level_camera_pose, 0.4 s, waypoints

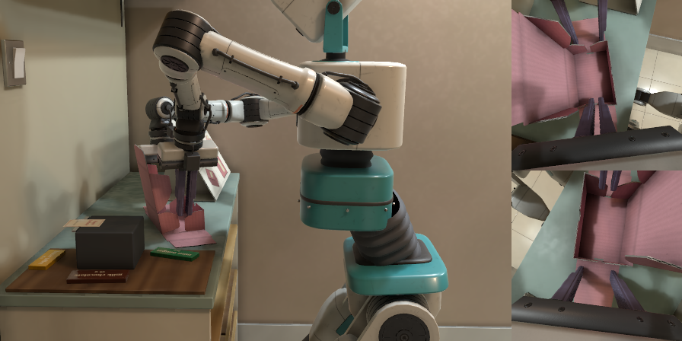R -233 396 1511, 6 99 -16, -94 0 -35, 64. L -165 357 1343, -10 96 25, 93 0 38, 10. Base. Camera 412, 0 19 98, 100 -1 0
R442599628506599484406500465064 L459589586490596525593500538010 B500500500

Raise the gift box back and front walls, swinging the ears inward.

R441598627511595472407500464128 L459592585490597524593500538010
